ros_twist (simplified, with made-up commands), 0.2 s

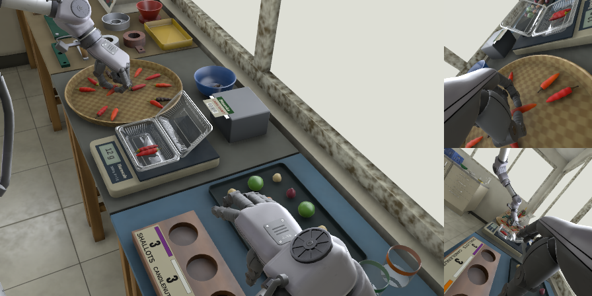R 351 -156 887, 0 50 -86, 0 86 50, 96, tips 15 -12 123, 26 105 124, 5 106 125, -16 106 122, -40 102 103. L 352 499 767, 0 0 -100, -76 65 -1, 0, tips 16 -35 107, 22 -55 109, 5 -44 71, -11 -40 63, -27 -37 56. Base. Camera 108 -492 1432, 39 65 -65, 88 -47 6

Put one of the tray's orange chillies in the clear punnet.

right_twist: {linear: {x: 0.000, y: 0.000, z: 0.000}, angular: {x: 0.00, y: 0.00, z: 0.00}}
right_gripper: {position: 0.096}
right_thumb: {thumb_x: 0.000, thumb_y: 0.000, thumb_z: 0.000}
right_index: {index_x: 0.000, index_y: 0.000, index_z: 0.000}
right_middle: {middle_x: 0.000, middle_y: 0.000, middle_z: 0.000}
right_ring: {ring_x: 0.000, ring_y: 0.000, ring_z: 0.000}
right_little: {little_x: 0.000, little_y: 0.000, little_z: 0.000}
left_twist: {linear: {x: -0.001, y: 0.001, z: 0.008}, angular: {x: 0.00, y: 0.00, z: 0.00}}
left_gripper: {position: 0.000}
left_thumb: {thumb_x: 0.000, thumb_y: 0.000, thumb_z: 0.000}
left_index: {index_x: 0.000, index_y: 0.000, index_z: 0.000}
left_middle: {middle_x: 0.000, middle_y: 0.000, middle_z: -0.006}
left_ring: {ring_x: 0.000, ring_y: 0.000, ring_z: -0.006}
left_little: {little_x: 0.000, little_y: 0.000, little_z: -0.005}
cmd_vel: {linear: {x: 0.000, y: 0.000}, angular: {z: 0.00}}
